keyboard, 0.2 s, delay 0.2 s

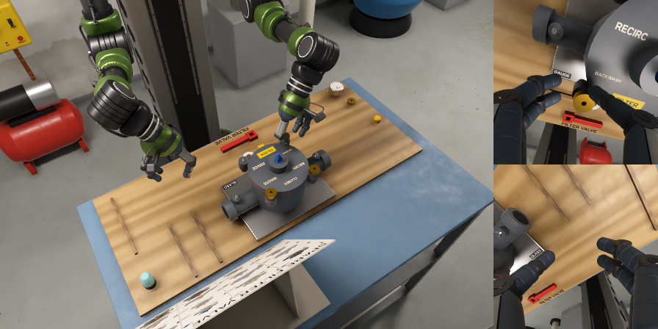R -214 715 531, 0 100 0, -100 0 2, 50, tips 0 -34 146, 12 33 147, -12 33 146. L 87 746 667, 0 100 0, -72 0 -70, 31, tips 0 24 145, 12 -25 146, -12 -25 146. Base. Camera 903, -4 79 61, 100 5 0

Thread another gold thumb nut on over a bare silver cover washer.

L> d9 w19 z4 thumb 0 -1 0
